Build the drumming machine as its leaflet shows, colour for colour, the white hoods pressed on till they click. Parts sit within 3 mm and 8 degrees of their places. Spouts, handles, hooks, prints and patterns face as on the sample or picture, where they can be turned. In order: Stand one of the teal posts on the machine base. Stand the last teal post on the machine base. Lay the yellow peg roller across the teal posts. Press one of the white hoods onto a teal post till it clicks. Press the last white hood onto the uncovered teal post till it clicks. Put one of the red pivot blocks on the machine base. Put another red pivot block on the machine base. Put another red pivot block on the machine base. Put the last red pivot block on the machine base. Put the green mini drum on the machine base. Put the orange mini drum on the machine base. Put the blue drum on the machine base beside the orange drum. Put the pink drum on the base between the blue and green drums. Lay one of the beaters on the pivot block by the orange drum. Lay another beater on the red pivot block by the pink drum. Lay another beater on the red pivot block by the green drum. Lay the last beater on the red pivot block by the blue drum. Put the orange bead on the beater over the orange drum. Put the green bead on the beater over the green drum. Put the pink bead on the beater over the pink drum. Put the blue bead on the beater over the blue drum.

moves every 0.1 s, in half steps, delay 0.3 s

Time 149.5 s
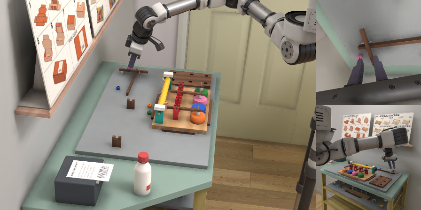C530 R483724712477593527482524404024e579654731

R499500497497462495500
R499498497497460495497
R499498497497460495500
R501498498497460495500
R499500497497462495500
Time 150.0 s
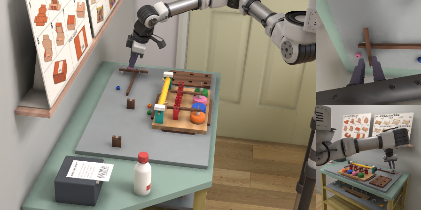C530 R483724711474594521502523403016e581654732

R501500498497462495500
R499500496497460495500
R501498498499460496500
R501498498499460496500
R501500498499460496500
